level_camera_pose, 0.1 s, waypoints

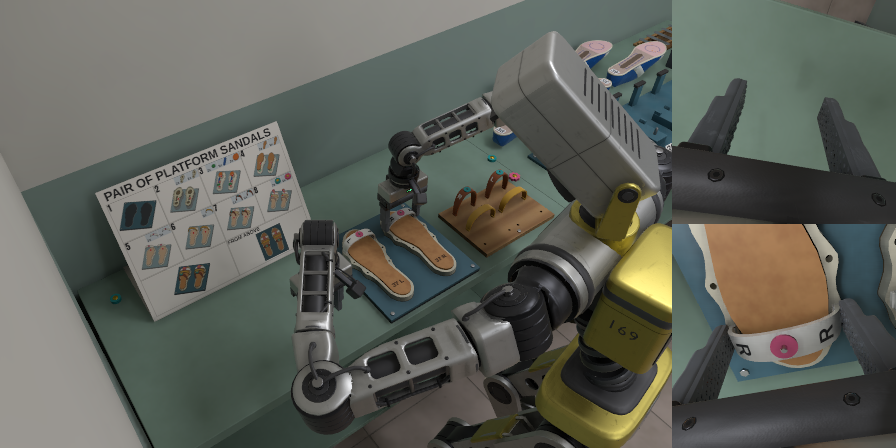R 130 1015 1055, 0 100 1, -83 0 -56, 82. L -49 960 736, 0 100 0, -81 0 -59, 56. Base. Camera 1060, -2 70 72, 100 3 0
R532754514500600501417500444082 L488740434500600500419500441056 B500500500

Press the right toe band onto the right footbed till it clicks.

R532754514500600500418500443095 L488740434500600499419500441056
